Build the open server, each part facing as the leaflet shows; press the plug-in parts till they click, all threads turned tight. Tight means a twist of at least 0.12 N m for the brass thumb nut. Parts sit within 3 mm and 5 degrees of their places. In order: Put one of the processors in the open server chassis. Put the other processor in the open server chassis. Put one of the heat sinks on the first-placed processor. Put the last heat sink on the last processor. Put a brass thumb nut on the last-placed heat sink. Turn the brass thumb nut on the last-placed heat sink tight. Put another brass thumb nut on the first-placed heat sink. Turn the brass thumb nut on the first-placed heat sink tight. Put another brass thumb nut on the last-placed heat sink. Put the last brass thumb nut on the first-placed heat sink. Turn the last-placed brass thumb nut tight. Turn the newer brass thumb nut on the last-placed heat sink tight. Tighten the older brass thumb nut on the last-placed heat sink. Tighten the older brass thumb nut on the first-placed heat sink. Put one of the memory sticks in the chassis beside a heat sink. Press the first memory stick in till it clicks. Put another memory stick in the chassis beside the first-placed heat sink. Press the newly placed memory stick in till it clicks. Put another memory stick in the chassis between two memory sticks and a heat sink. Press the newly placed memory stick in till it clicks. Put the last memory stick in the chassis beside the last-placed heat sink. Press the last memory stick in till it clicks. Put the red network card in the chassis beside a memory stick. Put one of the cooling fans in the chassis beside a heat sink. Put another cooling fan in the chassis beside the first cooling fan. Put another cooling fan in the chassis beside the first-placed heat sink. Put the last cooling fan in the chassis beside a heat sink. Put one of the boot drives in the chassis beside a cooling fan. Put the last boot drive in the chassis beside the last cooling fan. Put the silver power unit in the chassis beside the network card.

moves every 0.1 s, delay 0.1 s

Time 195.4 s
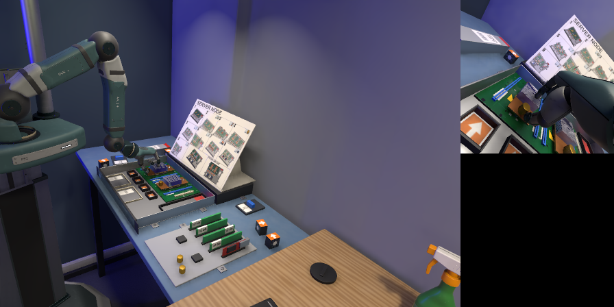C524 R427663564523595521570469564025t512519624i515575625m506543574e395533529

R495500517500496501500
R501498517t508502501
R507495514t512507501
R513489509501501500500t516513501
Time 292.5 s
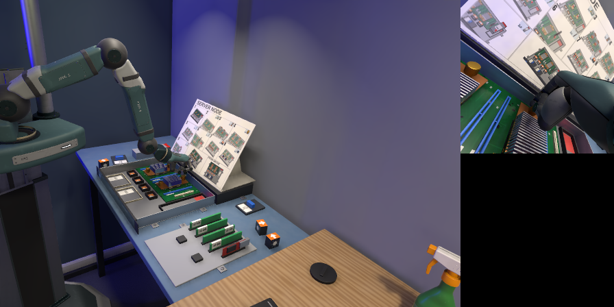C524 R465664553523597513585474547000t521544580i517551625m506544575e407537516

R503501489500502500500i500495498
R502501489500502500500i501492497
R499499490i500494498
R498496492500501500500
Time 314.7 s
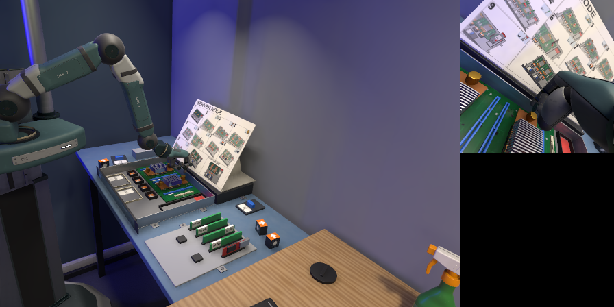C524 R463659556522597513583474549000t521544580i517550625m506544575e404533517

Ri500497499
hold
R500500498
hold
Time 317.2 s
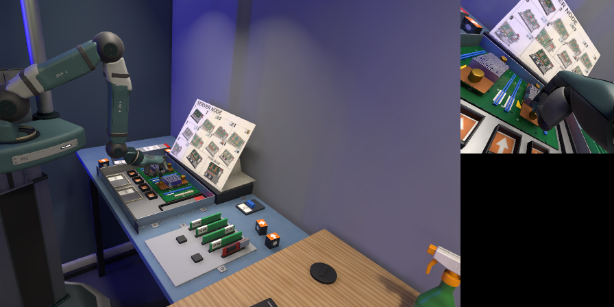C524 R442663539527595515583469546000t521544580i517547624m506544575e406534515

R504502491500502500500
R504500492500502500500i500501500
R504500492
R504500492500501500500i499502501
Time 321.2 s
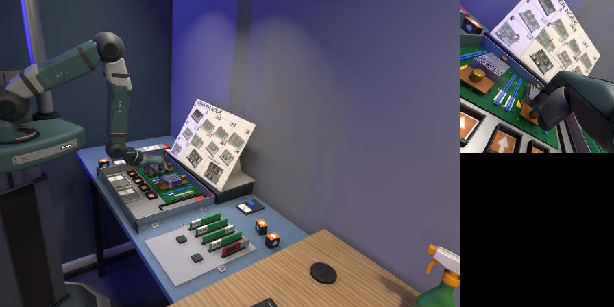C524 R441663539527595515583469546000t521544580i517547624m506544575e406534515

R505503490500503500500i500502501
R505501491i500501500
R504500492500502500500
R505500492i499502501
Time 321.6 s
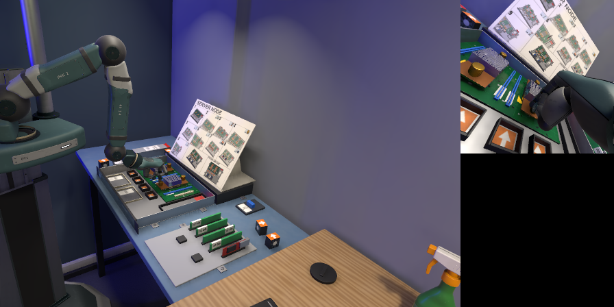C524 R442664538527595515584469544000t521544580i518546624m506544575e407535514

R505500493
R506500493i498503501
R508501494i498504501
R509501494i498504501
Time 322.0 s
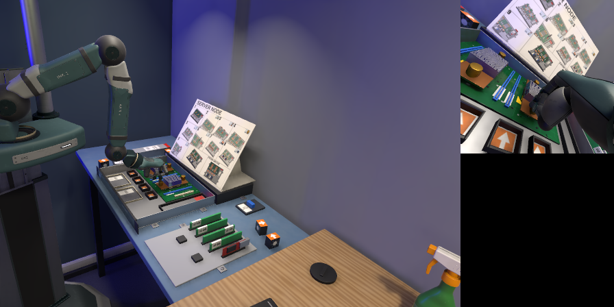C524 R442664538528595515585469543000t521544580i518544623m506544575e407535514

R508501494
R508500494i497509503
R507499495i497511503
R507498495i496512504
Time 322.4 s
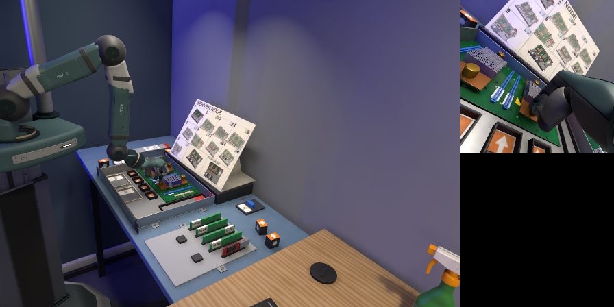C524 R444664538527595515585469543000t521543580i518541622m506544575e407535514

R505492497i496514504
R503487499499499499500i496515505
R497488502499498500500
R489494508499497500500i499501500
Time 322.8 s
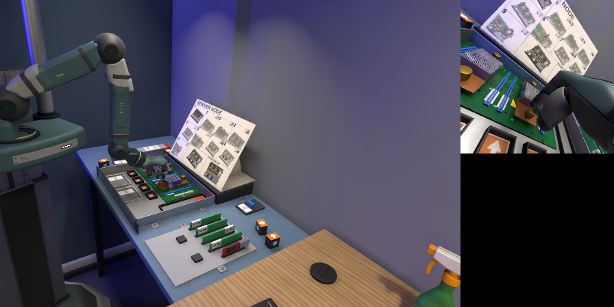C524 R445661537527595514585469543000t521544580i516552626m506544575e405531513

R489504508500497500500i501496499
R493512502i501495499
R499512495500500500500
R503506492500502500500
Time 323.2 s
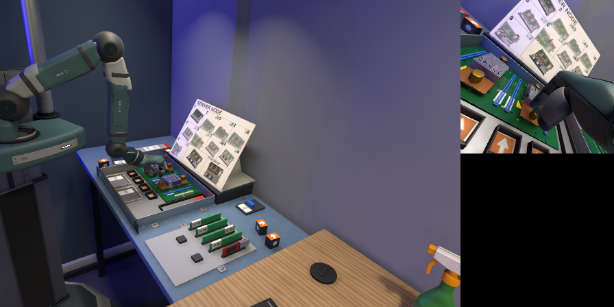C524 R442663539527595515583469546000t521544580i517548624m506544575e406534515

R504502491500503500500
R505501492i500499500
R505500492500502500500
R504500492i499500500
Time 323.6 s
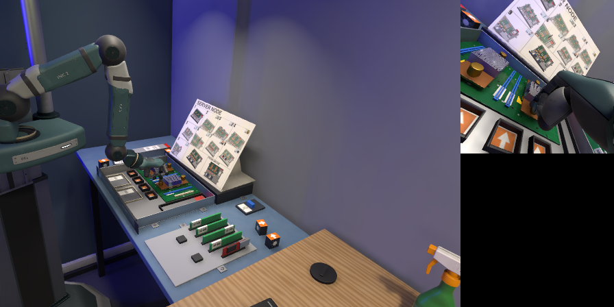C524 R442664538527595514584469544000t521544580i518547624m506544575e407534514

R504501492i499501500
R505501493
R505500493i499502501
R505500493i499502501
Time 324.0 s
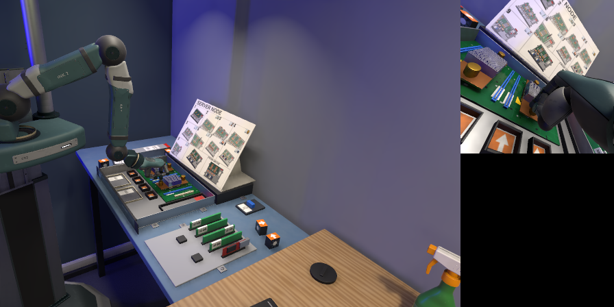C524 R443664538527595514585469543000t521544580i518545623m506544575e407534514

R505500494i498503501
R505500494i498505502
R502500498
R499497504
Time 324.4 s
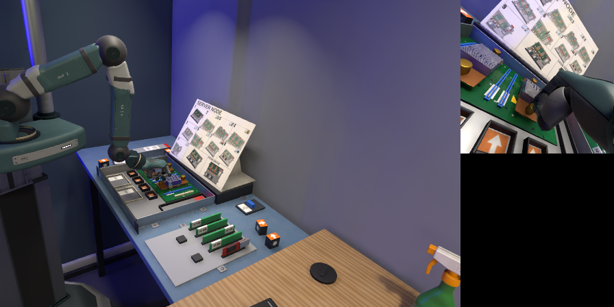C524 R446664535527595514585469542000t521544580i517550625m506544575e408534512

R498492506500499500500i499499500
R497488505500498500500
R493490506500497500500
R491494507i500499500
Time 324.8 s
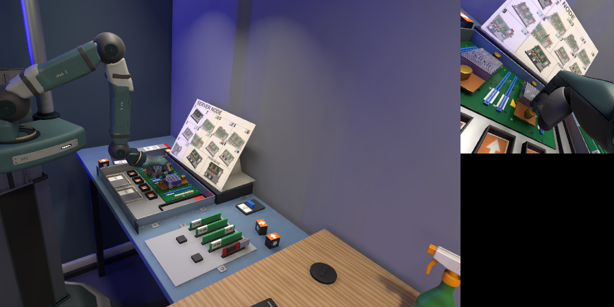C524 R445660538527595514584469544000t521544580i517549625m506544575e405531513

R494497504500498500500
hold
R500500499500500500500
hold
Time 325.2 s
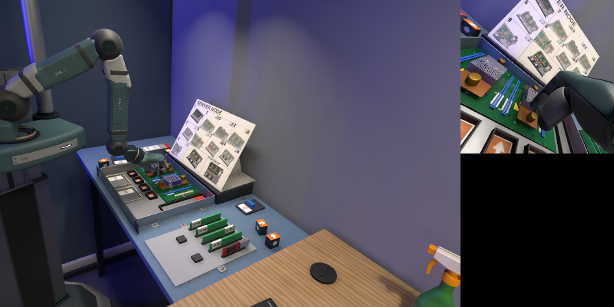C524 R442660540527595515583469546000t521544580i517547624m506544575e404530514

hold
hold
R497507499
R495513498
R498512495500501500500
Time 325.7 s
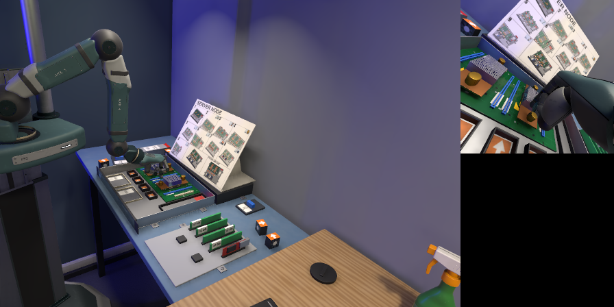C524 R442661540527595515583469546000t521544580i517547624m506544575e405533515

R503506492500502500500
R504502491500502500500
R504501491500502500500
R504501492
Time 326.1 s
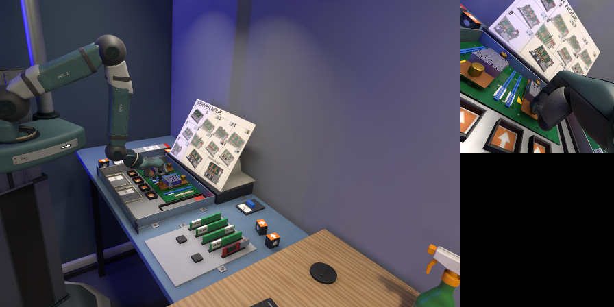C524 R442664538527595514584469544000t521544580i518546624m506544575e407534514

R504501492500501500500i499502501
R505501492500501500500i499503501
R506501493
R507501493i499504501
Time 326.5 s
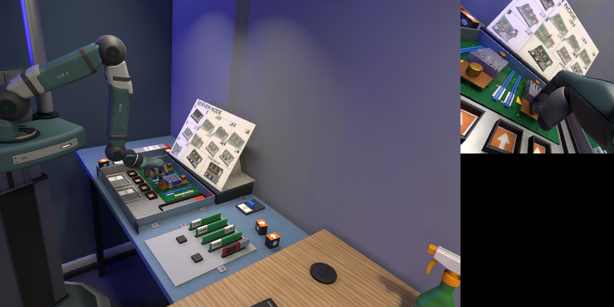C524 R442664538528595515585469543000t521544580i518545624m506544575e407535514

R507501494i498506502
R507500494i498506502
R507500494i498509503
R507500495i497509503
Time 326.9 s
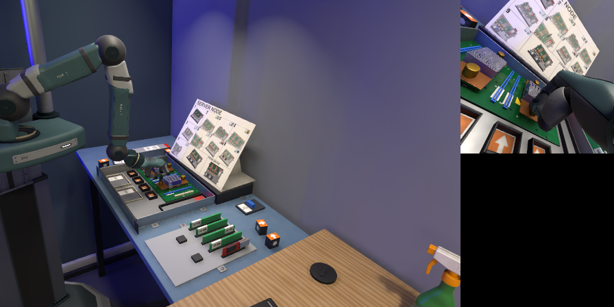C524 R444664538527595514585469543000t521544580i519541622m506544575e407535514

R506498495
R505492497
R501488499499499500500i497510503
R492489507499497500500i498505501
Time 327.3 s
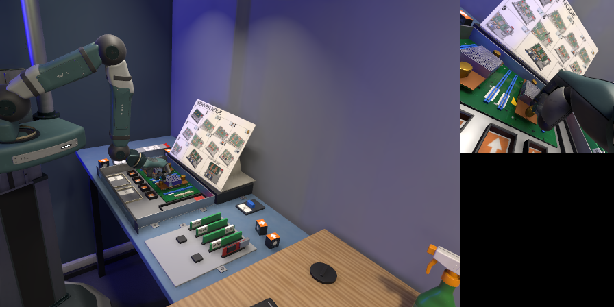C524 R446662536527595515585469542000t521544580i517550625m506544575e406532512

R488494511499496500500i499501500
R492498507i500496499
R497499502501499500500i501496499
Ri501496499
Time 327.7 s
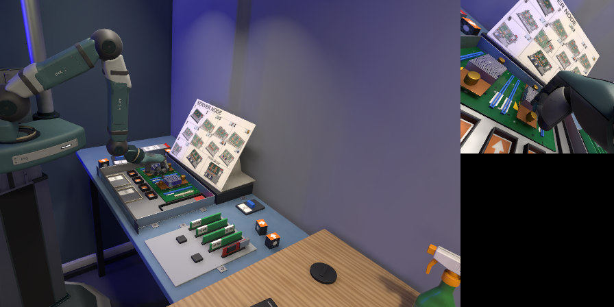C524 R442659540527595515583469546000t521544580i517550625m506544575e404530514

R500500500
R501500499500500500500
hold
hold
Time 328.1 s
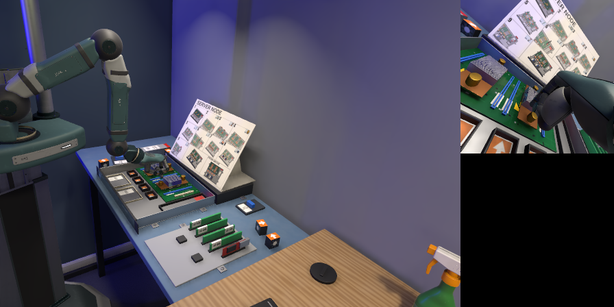C524 R442660540527595515583469546000t521544580i517548625m506544575e404530514

hold
R497507499
R495513497
R498511494500501500500
